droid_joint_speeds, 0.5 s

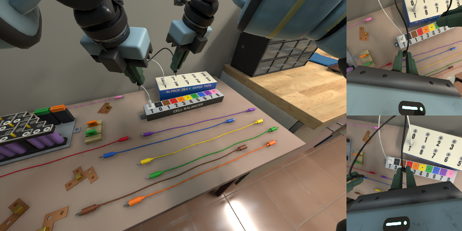R joints 146 24 -86 79 100 -80 19, 626 -59 1012, 30 30 -90, 63 -77 -5, 11. L joints 152 26 -87 101 93 -86 59, 545 54 1015, 43 -13 -89, -31 -95 -2, 11. Torso joints 267. Base. Camera 237 -9 1171, 71 -7 -70, -10 -99 0

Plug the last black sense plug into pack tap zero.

[-0.27, -0.35, 0.17, -0.90, -0.02, 0.43, -0.99, 1.00, -0.12, -0.11, -0.22, 0.02, -0.64, 0.38, 0.36, 1.00, 0.001, 0.000, 0.000, 0.000]
